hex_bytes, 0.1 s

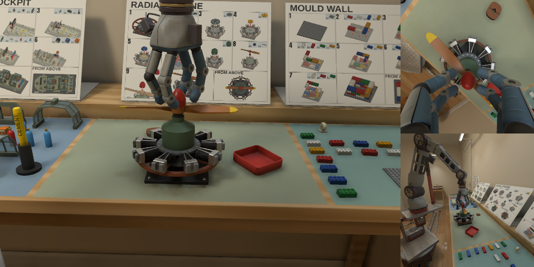R -40 196 623, 0 100 0, 65 0 76, 37, tips 18 -26 146, 18 27 146, -18 26 146, -18 -26 146. Base. Camera 355, 1 40 92, 100 -2 0

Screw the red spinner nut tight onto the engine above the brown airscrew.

8177EF80180180257CB60800800800800800800800800800800800800800800800
